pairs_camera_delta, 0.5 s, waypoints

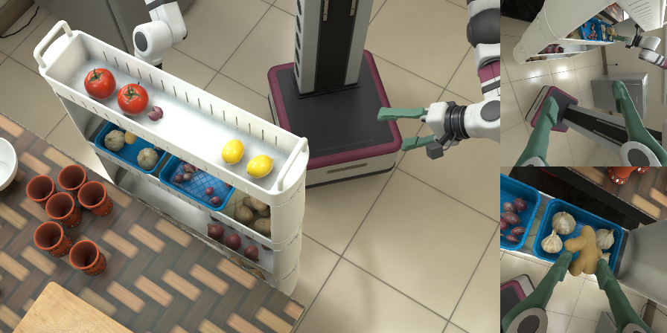R -266 -132 1419, -24 71 66, -90 -43 13, 40. L 302 -76 1204, -70 5 71, -60 -56 -56, 90. Camera 1985, -5 -42 -90

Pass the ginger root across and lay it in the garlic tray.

R: position x=-4 y=+29 z=+30 rotation rx=+0.6 ry=+1.6 rz=+1.5 grip=-9 | L: position x=+0 y=+0 z=+0
